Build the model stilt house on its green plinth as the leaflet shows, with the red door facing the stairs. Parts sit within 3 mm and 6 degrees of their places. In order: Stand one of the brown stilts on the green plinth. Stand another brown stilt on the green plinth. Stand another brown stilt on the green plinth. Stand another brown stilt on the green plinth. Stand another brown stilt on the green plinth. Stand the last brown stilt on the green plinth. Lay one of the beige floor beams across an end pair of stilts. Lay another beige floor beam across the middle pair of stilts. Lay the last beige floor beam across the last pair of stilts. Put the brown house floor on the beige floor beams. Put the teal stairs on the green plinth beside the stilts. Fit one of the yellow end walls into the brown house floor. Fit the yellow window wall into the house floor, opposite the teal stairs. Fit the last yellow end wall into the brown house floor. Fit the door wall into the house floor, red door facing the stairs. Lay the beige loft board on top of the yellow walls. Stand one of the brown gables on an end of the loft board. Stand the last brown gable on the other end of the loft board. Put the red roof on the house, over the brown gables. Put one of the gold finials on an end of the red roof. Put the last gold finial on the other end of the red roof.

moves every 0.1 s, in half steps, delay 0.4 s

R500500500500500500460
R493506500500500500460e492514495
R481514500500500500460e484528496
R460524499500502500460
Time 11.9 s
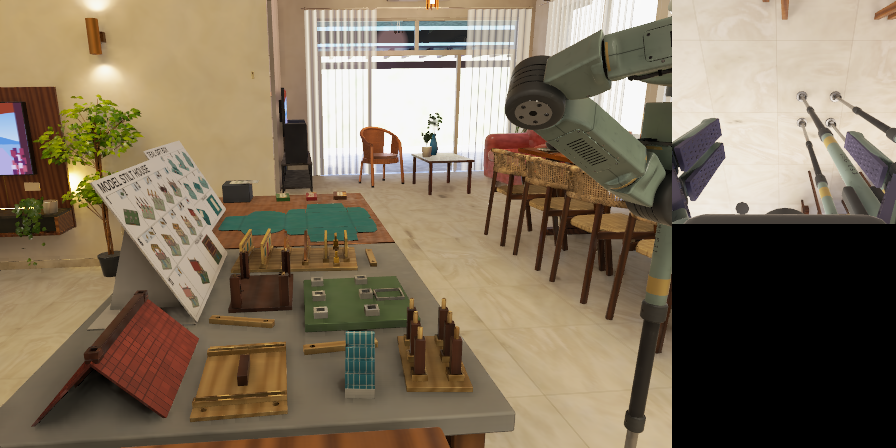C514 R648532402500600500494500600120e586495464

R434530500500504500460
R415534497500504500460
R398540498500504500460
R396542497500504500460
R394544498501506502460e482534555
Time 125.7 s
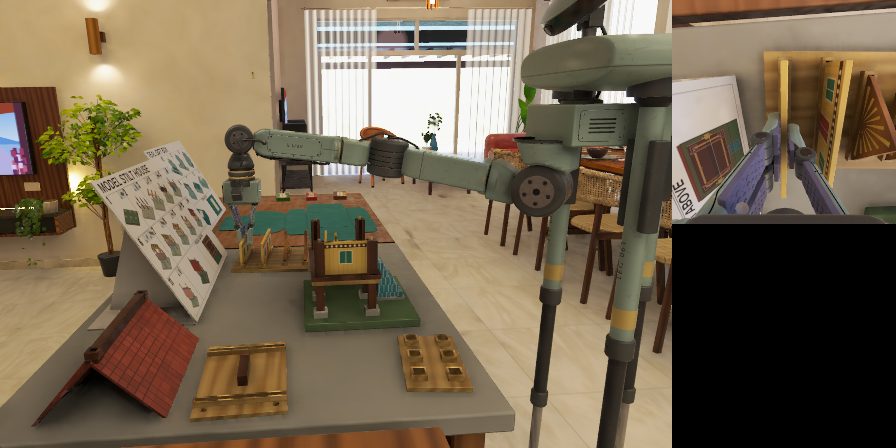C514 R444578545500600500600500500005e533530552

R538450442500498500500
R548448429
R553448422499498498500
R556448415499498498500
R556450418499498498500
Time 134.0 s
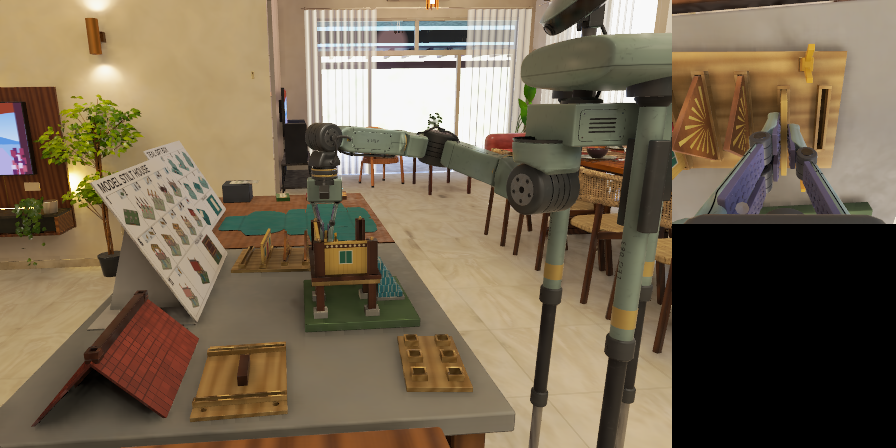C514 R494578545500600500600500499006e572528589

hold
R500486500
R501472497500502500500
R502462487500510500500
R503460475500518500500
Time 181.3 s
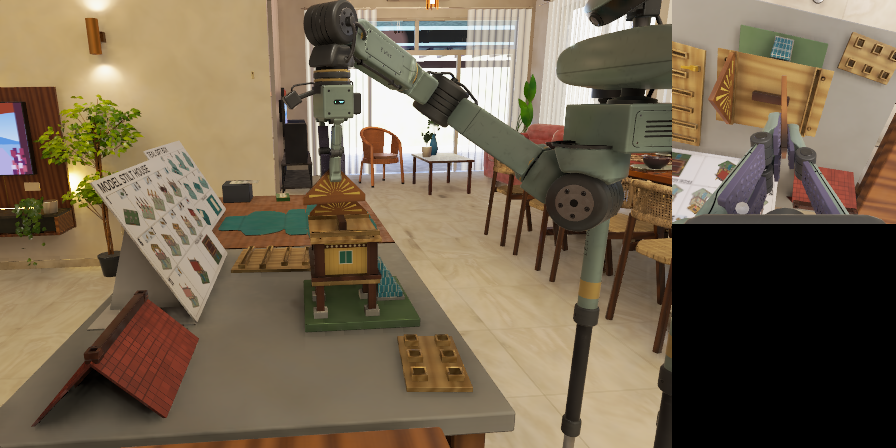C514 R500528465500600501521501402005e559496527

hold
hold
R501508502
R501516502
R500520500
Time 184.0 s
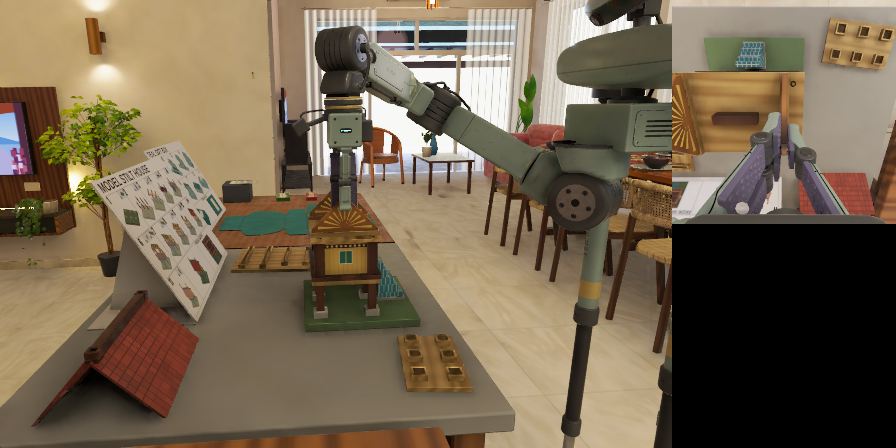C514 R504538457500600500506500400005e555501527

hold
hold
hold
hold
hold
hold
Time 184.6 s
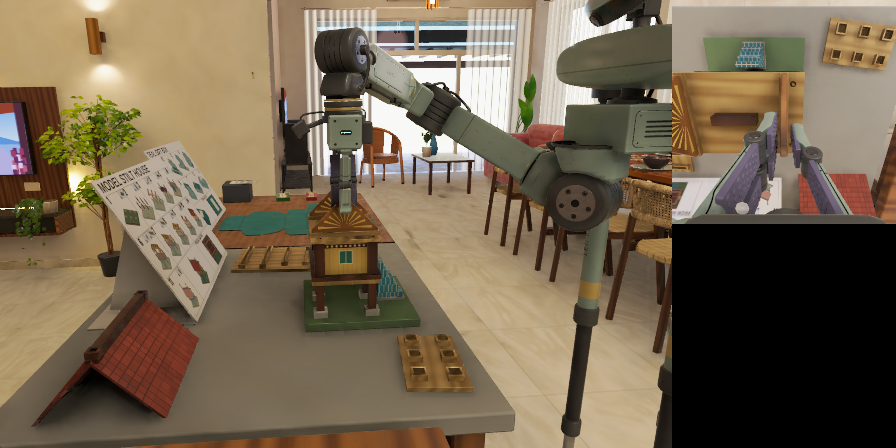C514 R504538457500600500506500400019e555501527

R500494500
R500482500e497484499
R500470500e497470499
R500468500e498466501
R500480500e500478500
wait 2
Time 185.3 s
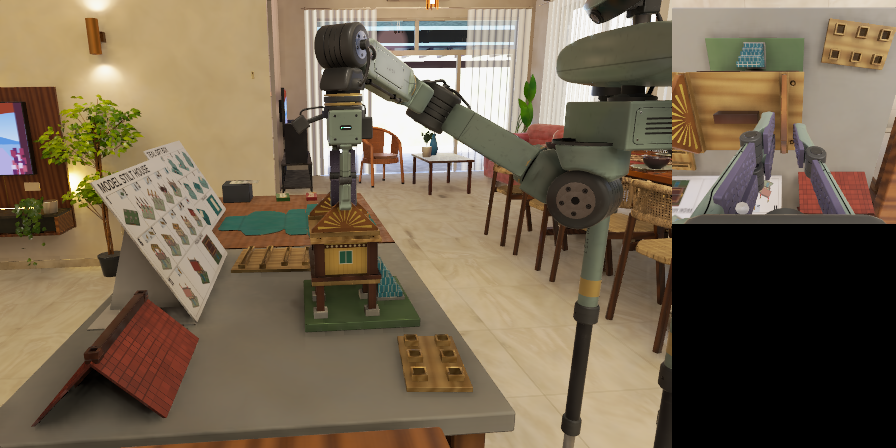C514 R504535457500600500506500400020e555500526

R500492500
R497486499500502500511
R490486494500508500500
R479490489500516500500
R464494482500526500500
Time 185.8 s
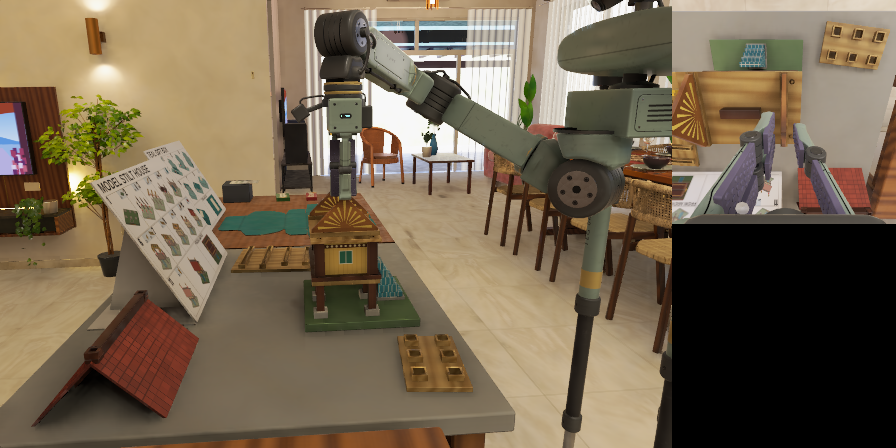C514 R504532457500600500506500400020e555495527

R452502475500534500500
R449516472500536500500
R449528472500538500500
R449536472500538500500
R448544471499538503500
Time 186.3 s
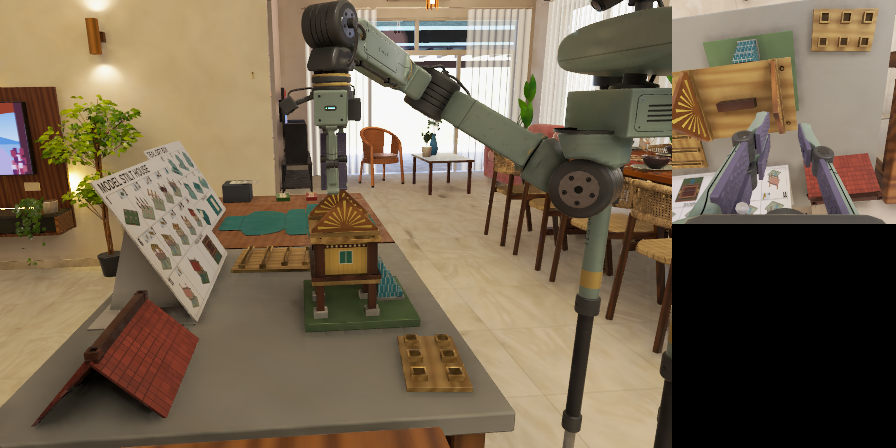C514 R498529454500600500491500400031e553493522

R448550471499538503500
R449552472501538502500
R446554472500538500500
R449552472498536501500
R447550473499538503500
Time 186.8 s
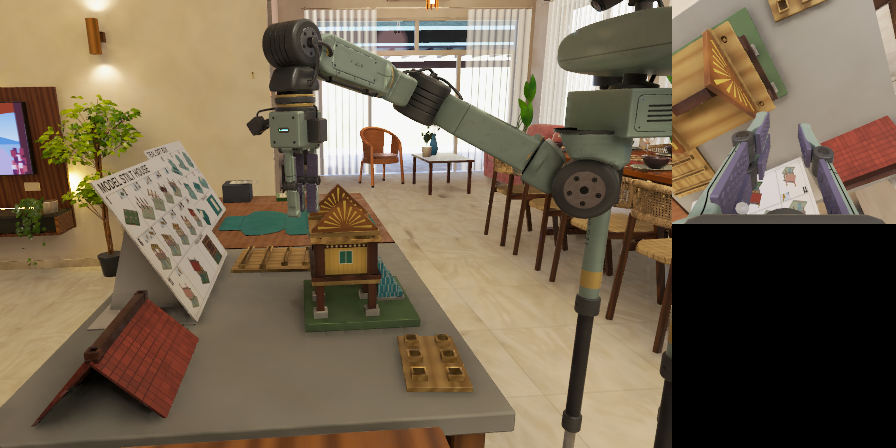C514 R484538446501600500458500409031e546495511

R449544472499536503500
R459538478501528502500
R470530485501522502500
R486518492
R495506496
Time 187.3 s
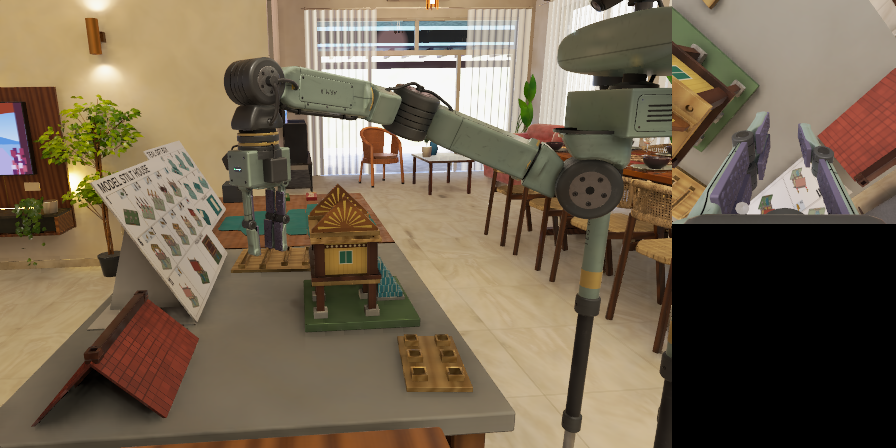C514 R470551439501600500429501430031e538502499

hold
hold
hold
B500502499
B501506497
B502511495
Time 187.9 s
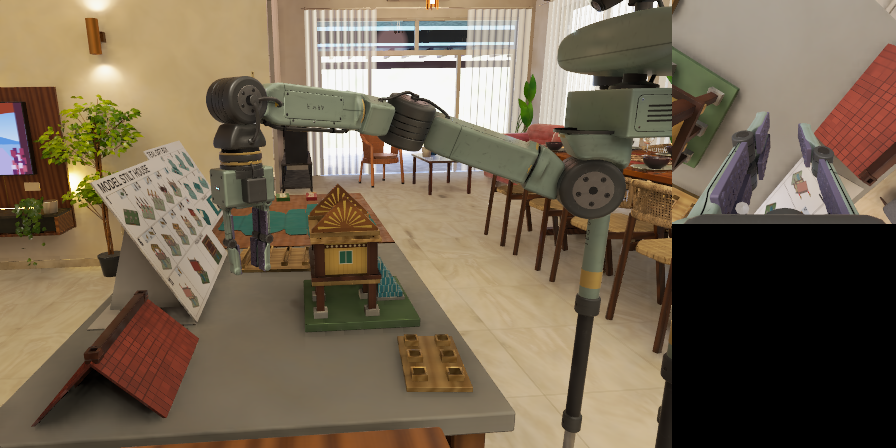C514 R464557436500600500421500439031e535506491

B503515493
R500500500 B504519491
B505523488
B505526486
B506530485
B507533484
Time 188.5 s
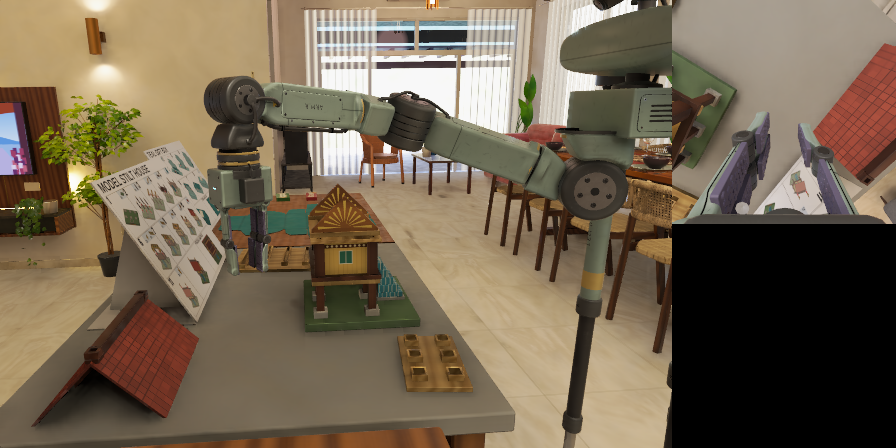C514 R463557435500600500420500440031e535506489

B508536482
B508538481
B508540480
B508542478
B509543478
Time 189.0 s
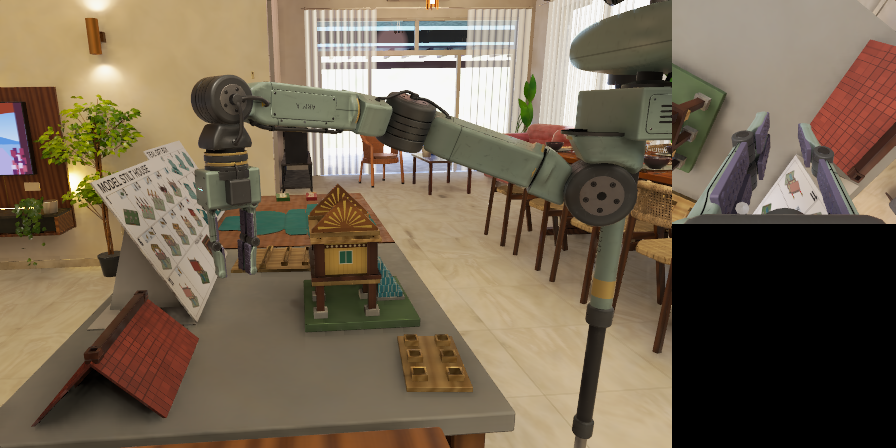C514 R459557431500600500417500444031e533506482

B510544478
B510545478
B509545477
B509544478
B509543478
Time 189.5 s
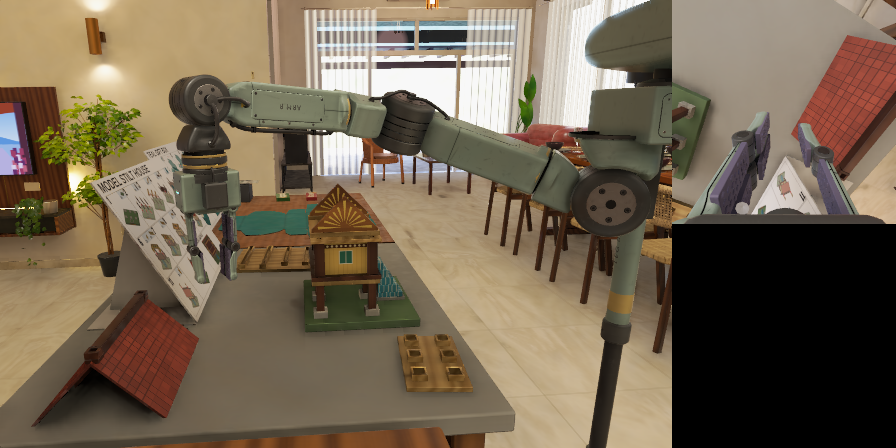C514 R452557426500600500413500451031e530506471

B509542479
B508541479
B508538481
B508536482
B507533483
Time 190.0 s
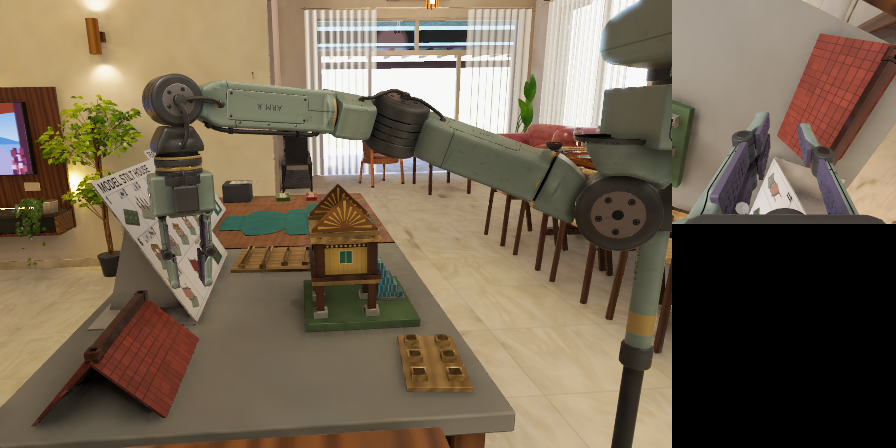C514 R444557421500600500409500458031e525506459

B506530485
B505526487
B504523488
B504519490
B503515493
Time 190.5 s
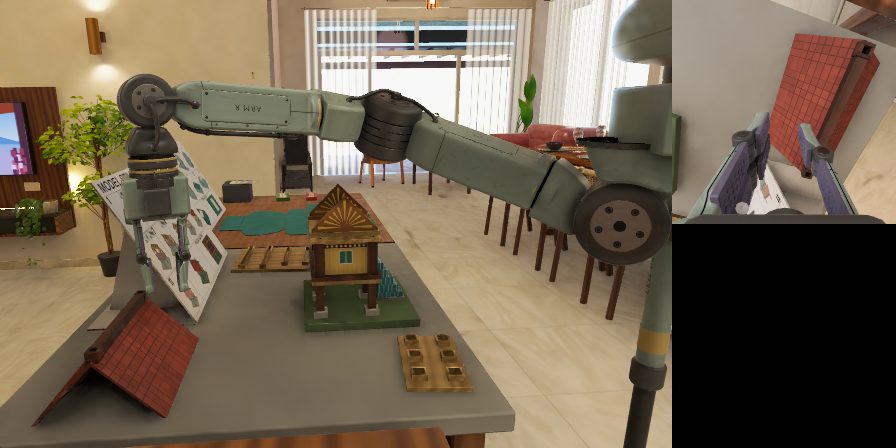C514 R437557417500600500406500465031e521506450

B502511495
B501506497
hold
hold
hold
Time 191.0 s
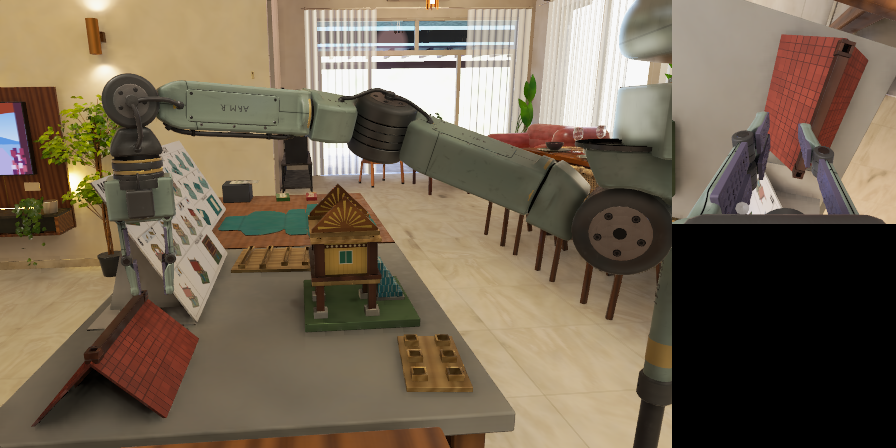C514 R433557415500600500405500469031e518506444

hold
R489508497500506500500
R478516494500514500500
R463522489500524500500
R456522489500530500500
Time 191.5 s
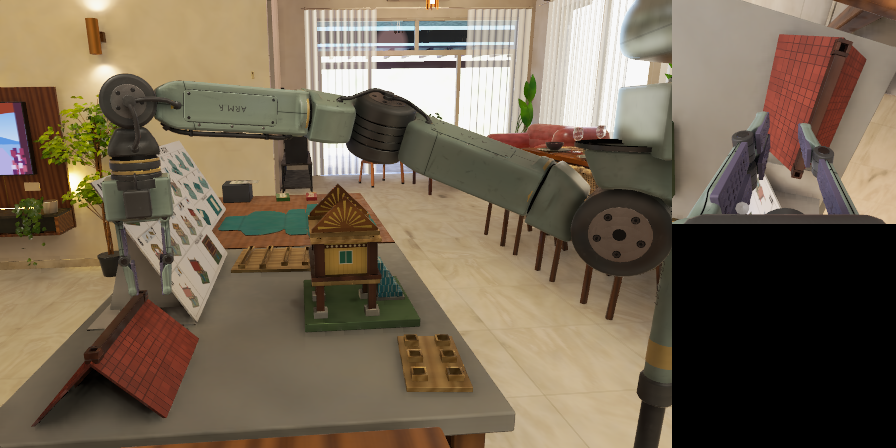C514 R433557415500600500405500469031e518506444

R459522490501526502500
R470520492501520502500
R485510495
R495502499
hold
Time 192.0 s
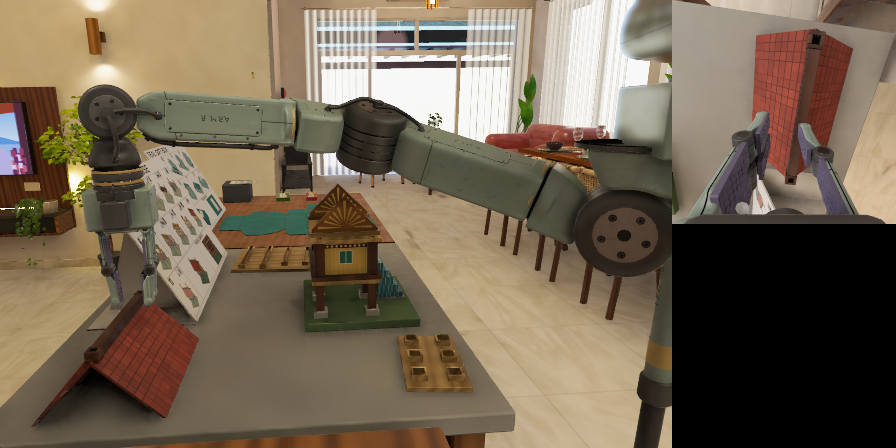C514 R426561413501600500401501484031e513510436

hold
R500516500
R500530500500502500500
R500534500
R500526500
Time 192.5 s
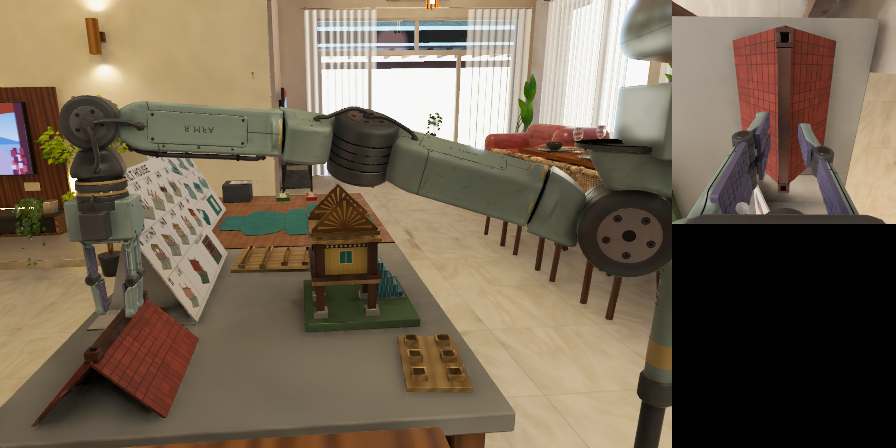C514 R422563412500600500400500493031e510513431

R500514500
R500504500
hold
R500498500500500500476
hold
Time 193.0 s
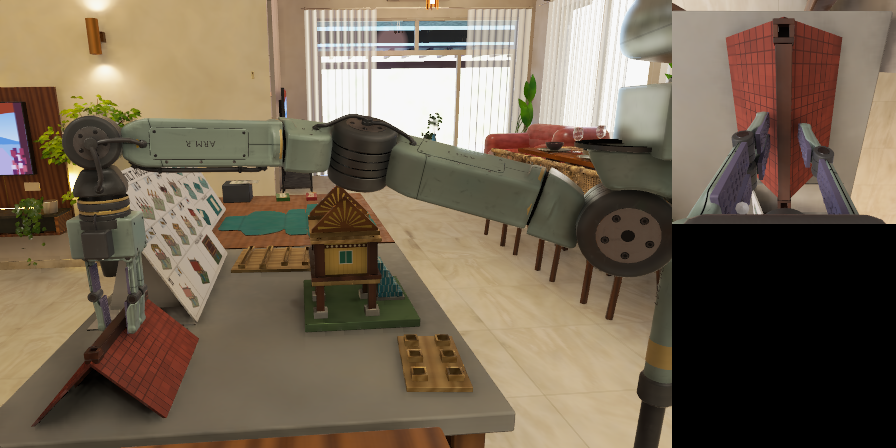C514 R422570412500600500400500494031e510515433

hold
hold
hold
hold
hold
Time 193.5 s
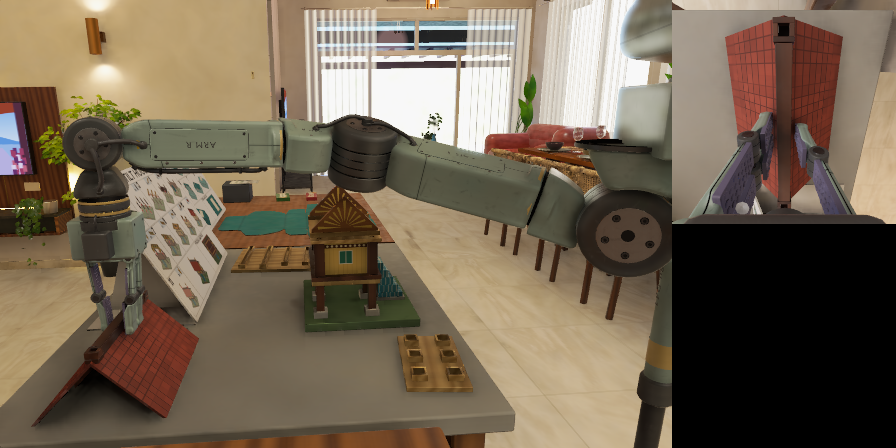C514 R422570412500600500400500494020e510515433

hold
hold
hold
R510482501
R524462502
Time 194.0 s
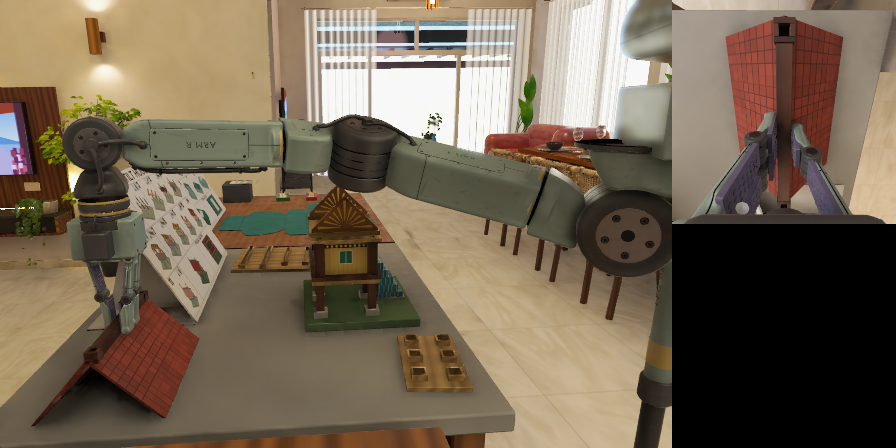C514 R422570412500600500400500494013e510515433

R549444504
R569438506
R586436507
R596436508e565456573
R597438507e562470568
R600436508e560482565
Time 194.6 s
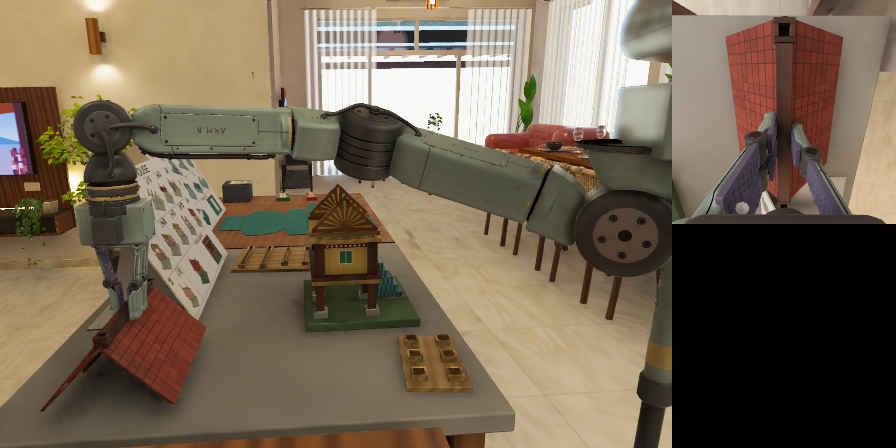C514 R427563413500600500400500494013e514510438

R600436508e557488557
R600436508e559480548
R600436508
R598440509
R598444511
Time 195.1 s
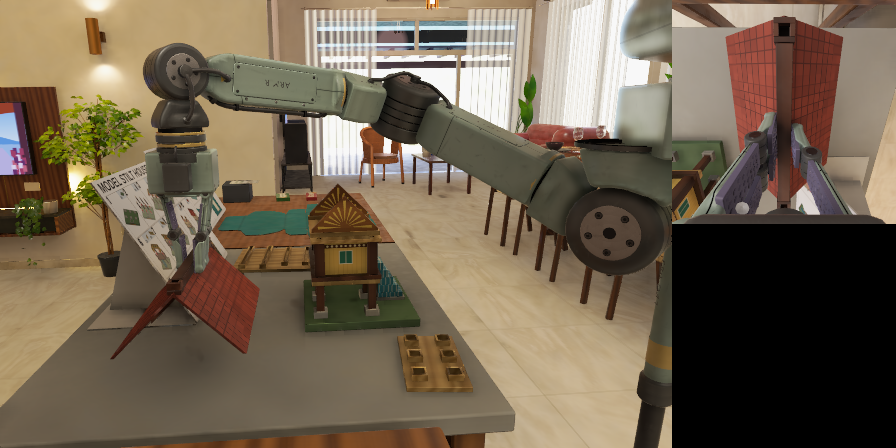C514 R452546414499600500400499494013e530499457

R597448519
R593452531
R586458542
R577466559e574508538
R565476573
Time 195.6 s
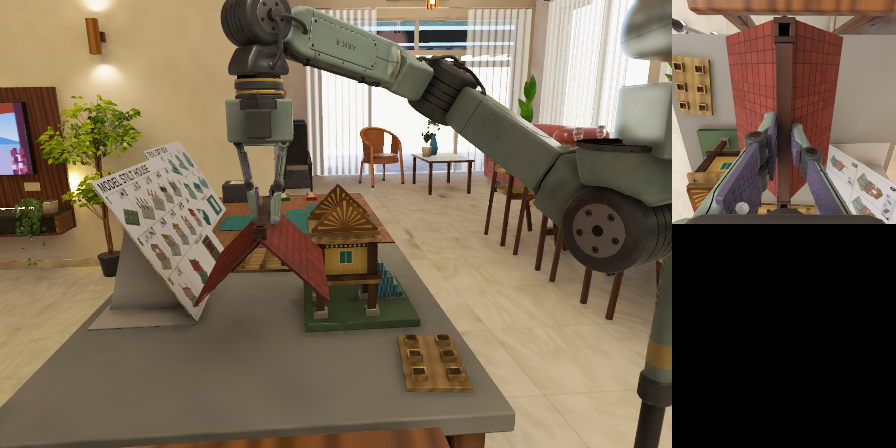C514 R478531416499600500400499494013e549492468

R547488586
R529496592e561516524
R515504598e552516520
R506510599
R498516599
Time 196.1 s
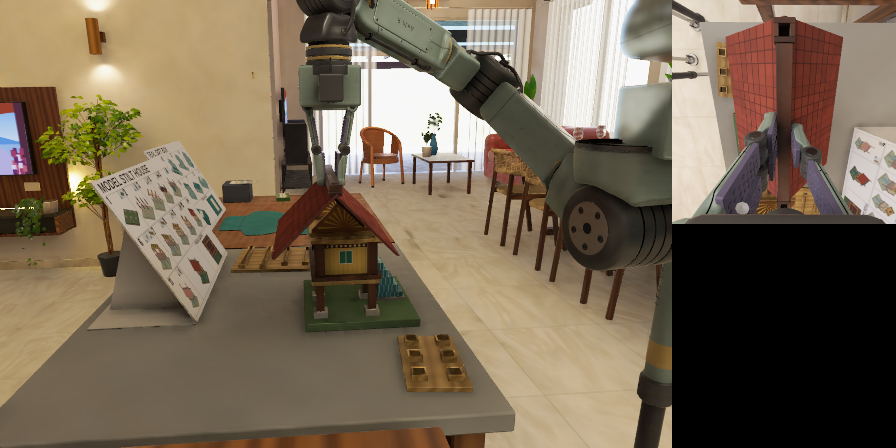C514 R500521429499600500400499494013e569491478

R494518595
R492518591
R493516579
R496514556
R497512534e510502501
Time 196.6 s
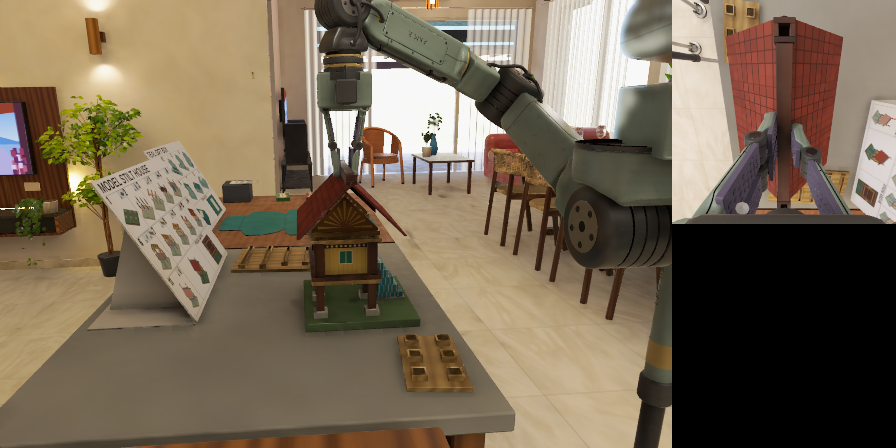C514 R504523454500600500400500494013e582497483

R498506515e508494498
hold
hold
hold
R500508500
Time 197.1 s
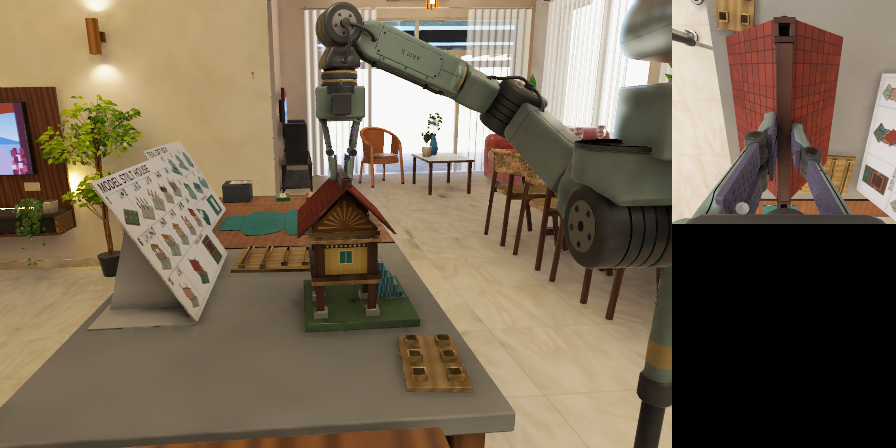C514 R503527472500600500400500494013e585501486

R500516500
R500520500
R500518500
hold
R500502500
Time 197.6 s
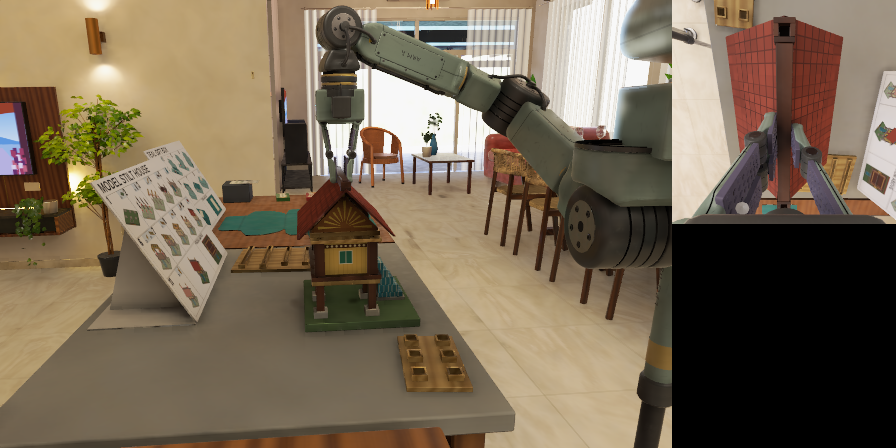C514 R502529473500600500400500494013e585501485

hold
hold
hold
R500502500500500500514
hold
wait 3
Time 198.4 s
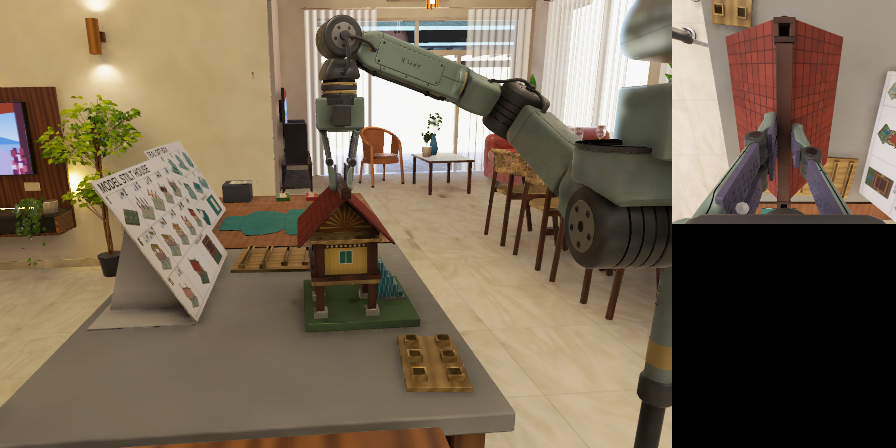C514 R502531473500600500400500494013e586503486

hold
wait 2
R501488509
R499474522
R498466539
R496466556500502500500
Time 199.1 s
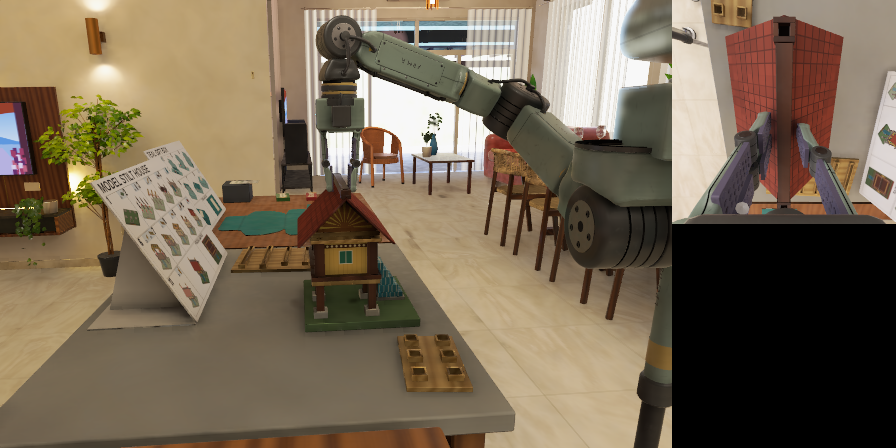C514 R502532473500600500400500494028e586503486

R495474570
R496482579500504500500
R495494582
R496508584503502501500
R496530584503504501500
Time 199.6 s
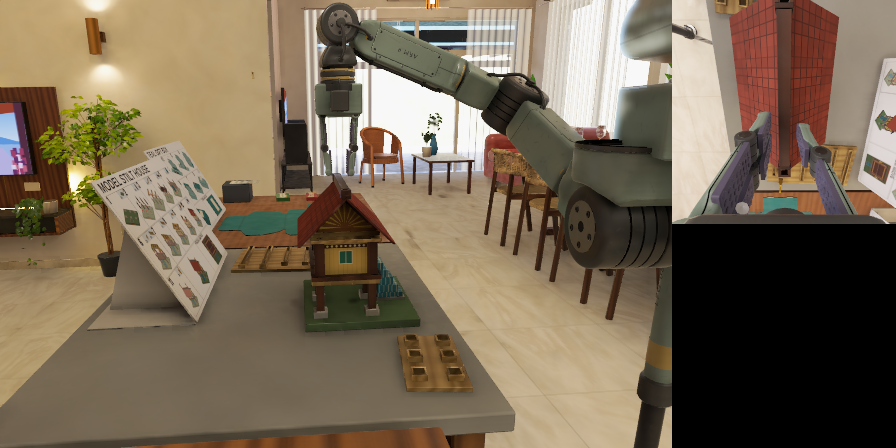C514 R502525483500600500400500494028e585500485

R495548582
R494566583500502500500e496528509
R494576580500502500500e495522508
R496586575503504501500
R496598568
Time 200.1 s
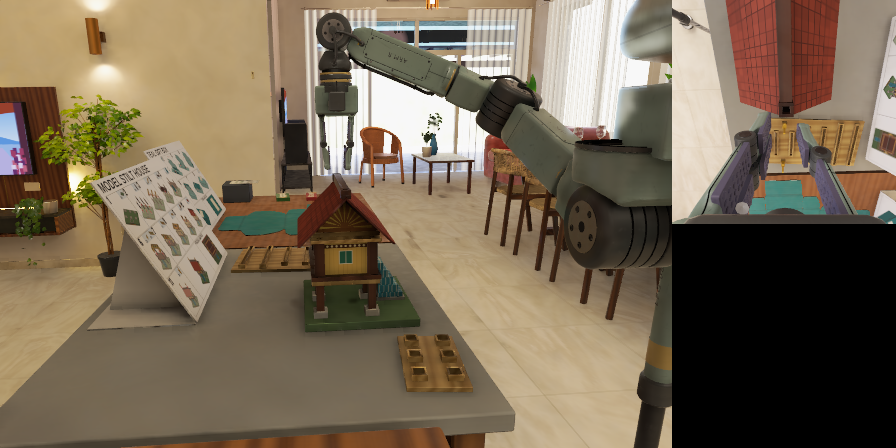C514 R501527504500600500400500498028e582502485

R496604549
R497604530
R498600513
R499592503
R499572498
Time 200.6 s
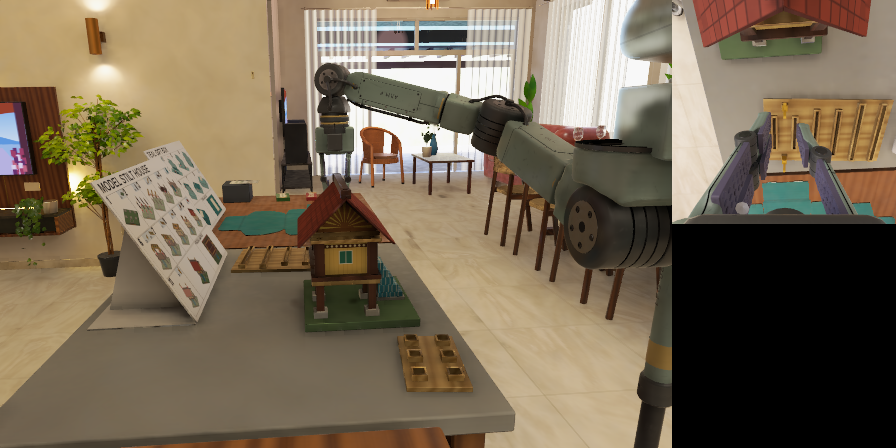C514 R500549524500600500400500500028e580510488

R502552499
R502528499
R500510500
hold
hold
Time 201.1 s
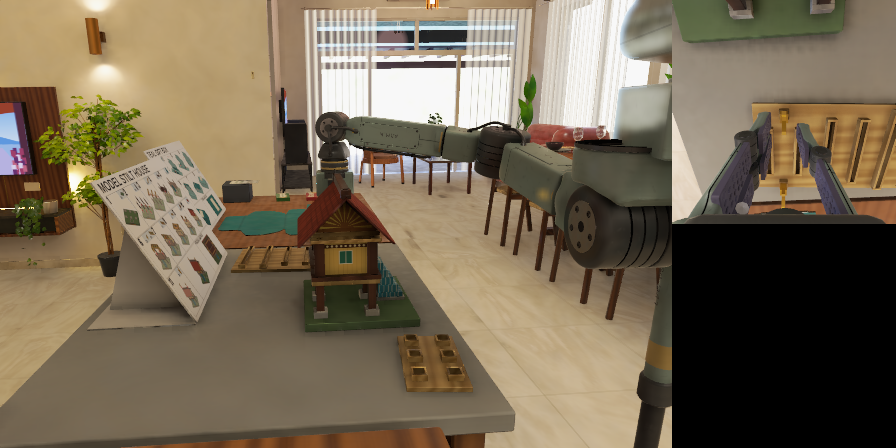C514 R500572527500600500400500500028e583522491

R498520501500502500500
R499542503
R501548502
R500536500
R499518498
R500508500
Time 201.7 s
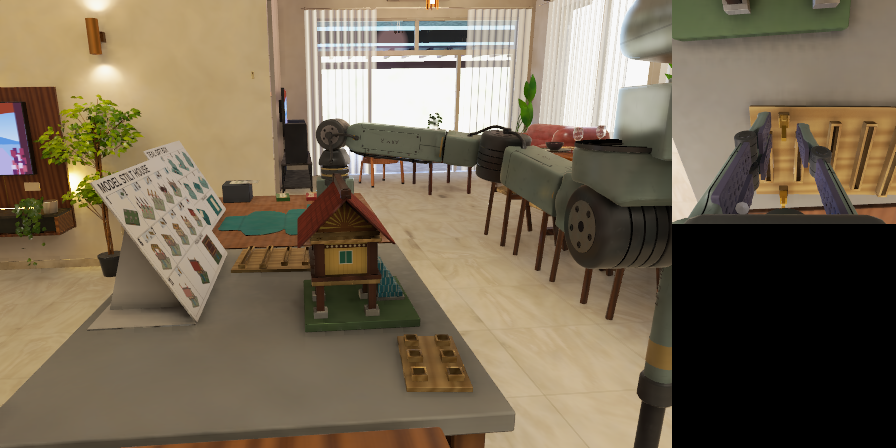C514 R500576527500600500400500500028e583524492

hold
R500500500500500500479
R500500500
hold
hold
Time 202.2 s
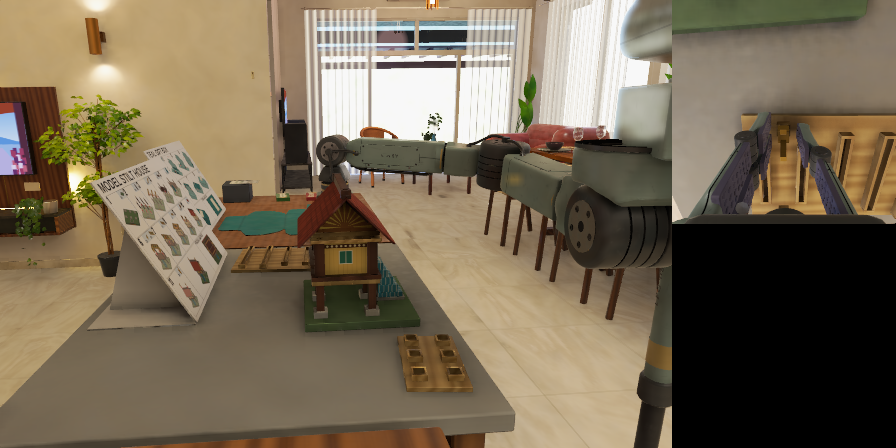C514 R500584527500600500400500501028e584528492

hold
hold
hold
hold
hold
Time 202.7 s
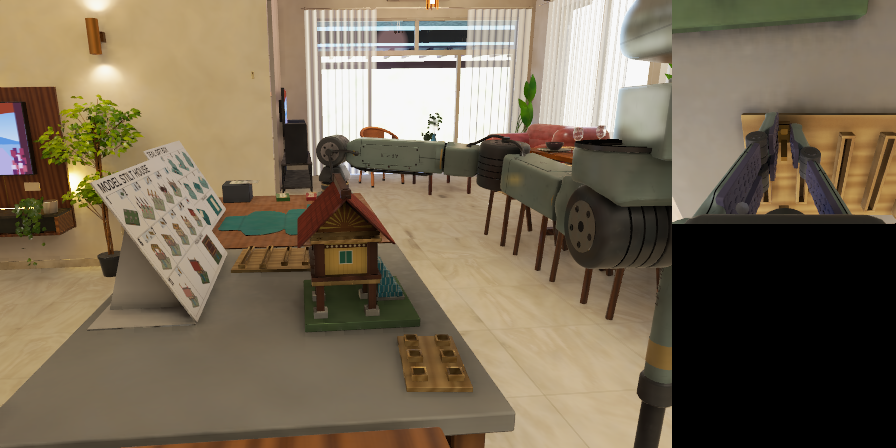C514 R500584527500600500400500501012e584528492

hold
R500486500
R500472500500498500500
R500458493500490500500
R501452486500480500500
R500444481500470500500
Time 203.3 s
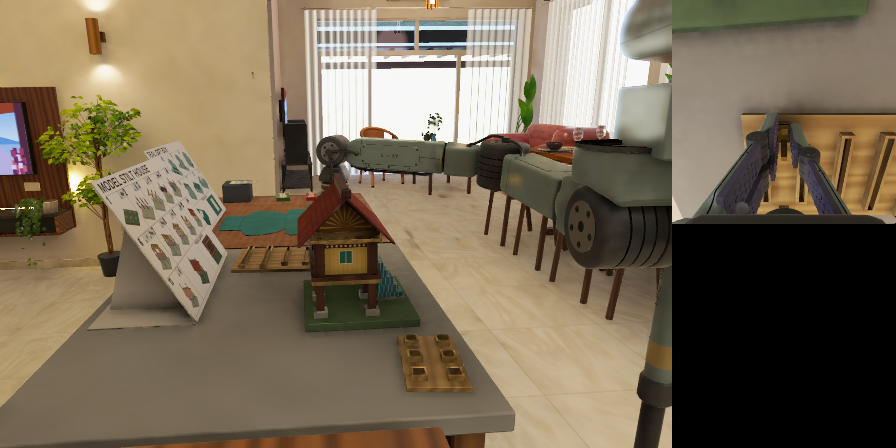C514 R500584527500600500400500501011e584528492

R501440478499464498500
R501436474499462498500
R501432474500460500500
R502432476500462500500
R501430474498460501500
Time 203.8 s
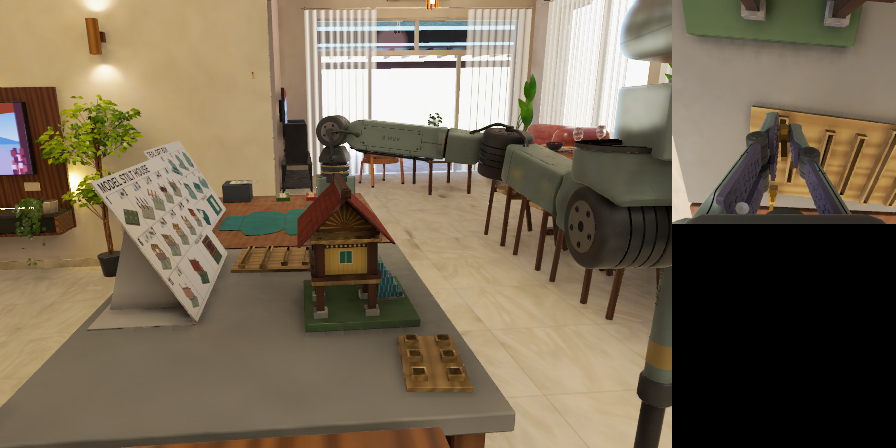C514 R500571524500600501401500484011e584523492

R501428474499460498500
R501430474499462498500
R501432474500462500500
R501432474500462500500
R502436476500462500500
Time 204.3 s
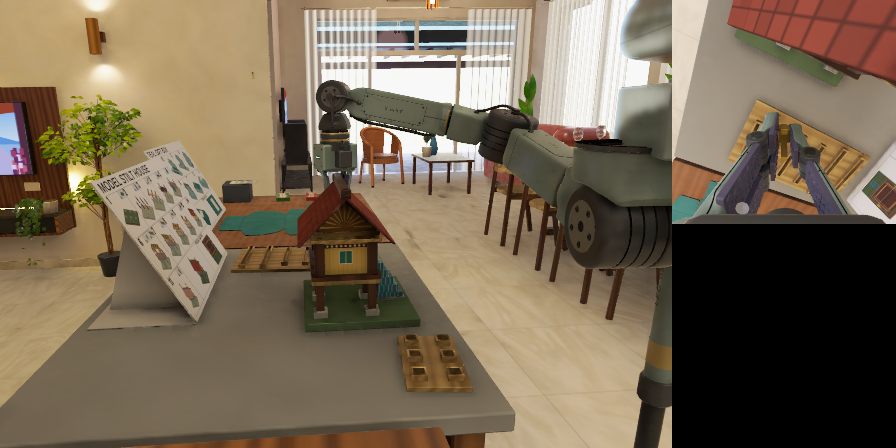C514 R500553517499600500414500449011e584514490

R502438476498460501500
R502446476499460498500
R501450474499462498500
R499460475500462500500
R501466474500460500500
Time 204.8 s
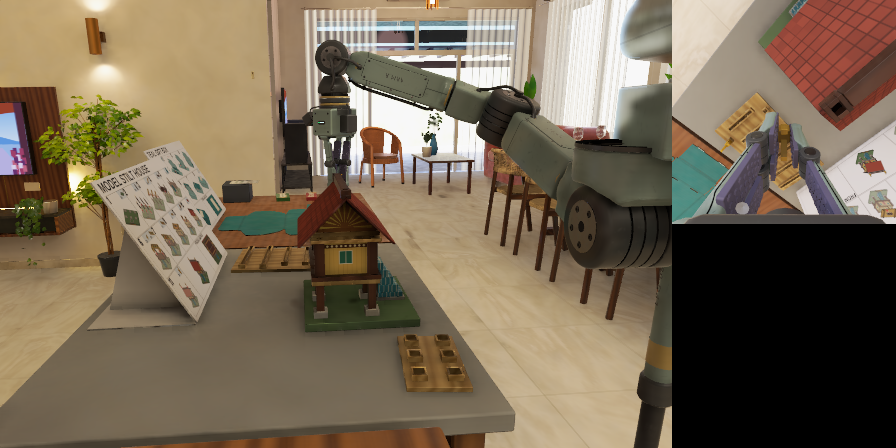C514 R501535510500600500437500422011e583506487

R502478476500460500500
R502486476500462500500e506484494
R502492476500462500500e506482494
R501494474500462500500
R501498478498468501500
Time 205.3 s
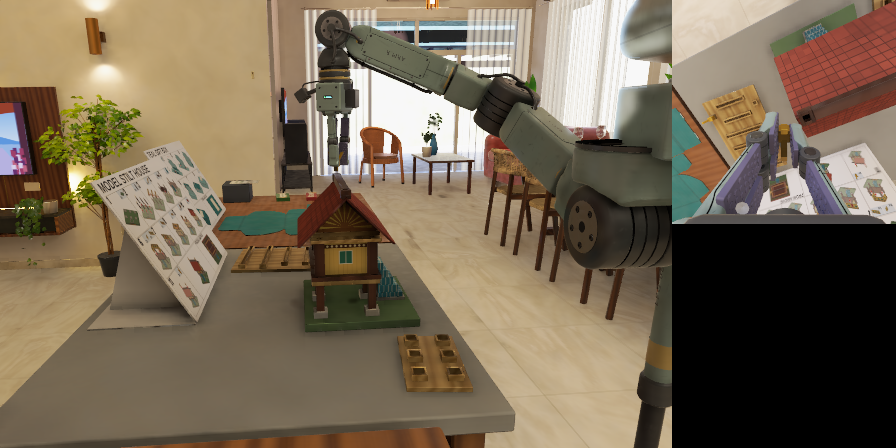C514 R501524503500600500470500405011e581501485

R500502484497474499500
R500502493499486498500
hold
hold
R500508500500500500500
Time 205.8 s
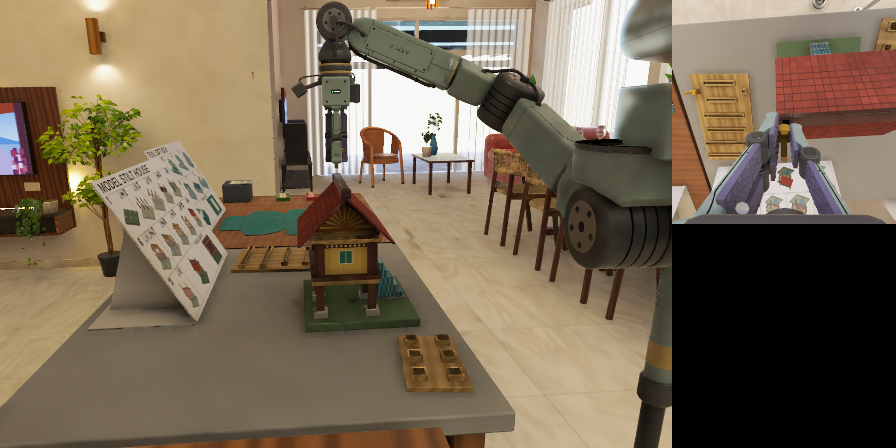C514 R501522497499600500502500400011e582499484

R500518500
R501524502
R501520502
R500514500
hold
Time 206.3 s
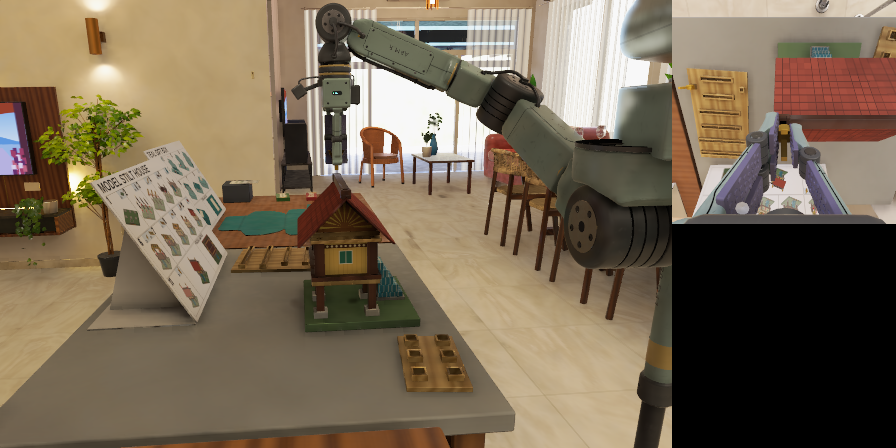C514 R501523496500600500506500400011e582499484

hold
R500502500500500500515
hold
hold
hold
hold
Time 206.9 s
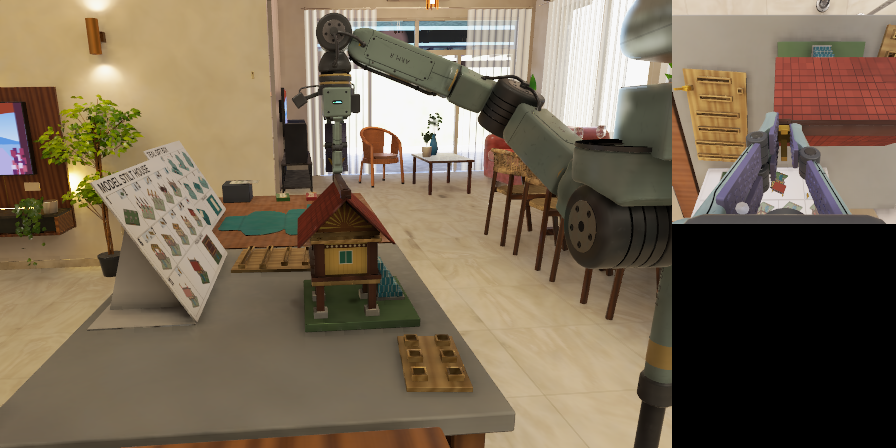C514 R501527497500600500506500400011e583502485

hold
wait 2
R500482500
R500466500
R500458500
R499460503500498500500
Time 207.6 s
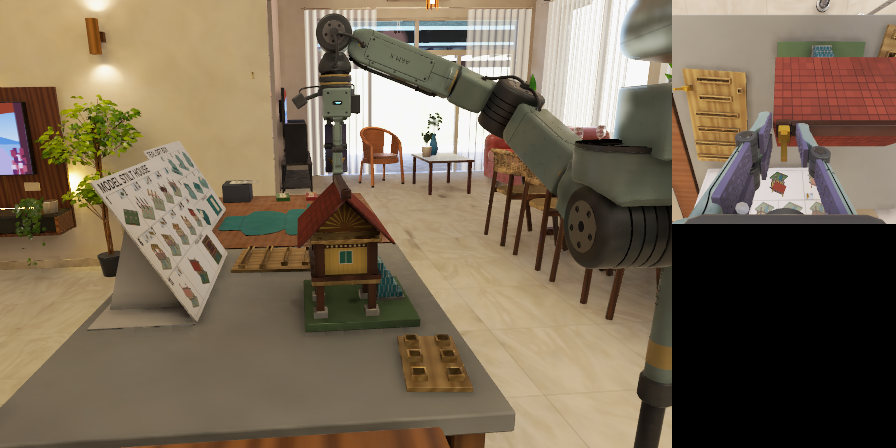C514 R501527496500600500506500400026e583502486

R498468513500490500500
R498480524501482497500e488482488
R500498539501474497500e489488493
R499510549501468497500e486498497
R500524554501464497500
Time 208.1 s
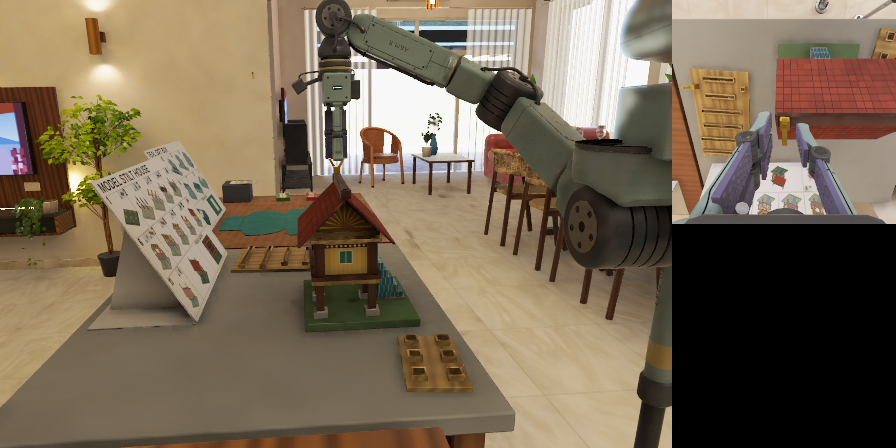C514 R501519497500600500506500400026e581498483

R498534555502462496500
R501544556502462496500
R500548554503464498500
R499552552503464498500
R497556553503464498500
